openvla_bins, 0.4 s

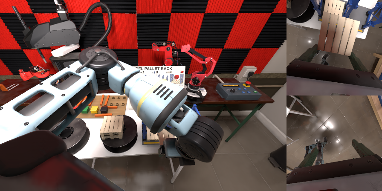R 473 260 143, 1 77 64, 89 29 -35, 110. L 117 210 414, -3 57 82, 100 -1 4, 99. Base. Head 27 40. Camera 604, 0 -77 -64

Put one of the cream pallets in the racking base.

128 128 128 128 128 128 255 177 164 174 129 130 128 207 128 128 128 128 128
